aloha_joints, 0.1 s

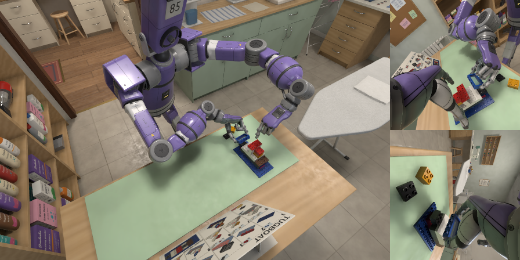R joints 82 16 -87 117 0 -75 5, 485 101 967, 82 -20 -54, 24 97 1, 38, tips 15 10 124, 15 83 125, 7 44 63, -10 43 55. L joints 121 33 -100 58 135 -81 -81, 571 146 1049, 0 0 -100, 21 98 0, 63, tips 15 7 124, 15 -97 125, 6 -44 75, -10 -40 67. Torso joints 452. Base. Camera 733 -429 1729, -45 42 -79, 71 71 -3
[2.109, 0.576, -1.739, 1.020, 2.348, -1.416, -1.409, 0.65, 0.015, 0.007, 0.124, 0.015, -0.097, 0.125, 0.006, -0.044, 0.075, -0.010, -0.040, 0.067, 1.439, 0.288, -1.518, 2.043, -0.007, -1.310, 0.089, 0.40, 0.015, 0.010, 0.124, 0.015, 0.083, 0.125, 0.007, 0.044, 0.063, -0.010, 0.043, 0.055, 0.452, 0.000, 0.000, 0.000]

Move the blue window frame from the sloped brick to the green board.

[2.110, 0.577, -1.740, 1.021, 2.348, -1.416, -1.409, 0.62, 0.015, 0.006, 0.125, 0.015, -0.096, 0.125, 0.006, -0.044, 0.074, -0.010, -0.040, 0.066, 1.450, 0.362, -1.422, 2.135, 0.180, -1.384, 0.114, 0.23, 0.017, 0.041, 0.119, 0.018, 0.053, 0.119, 0.007, 0.044, 0.063, -0.010, 0.042, 0.056, 0.452, 0.000, 0.000, 0.000]
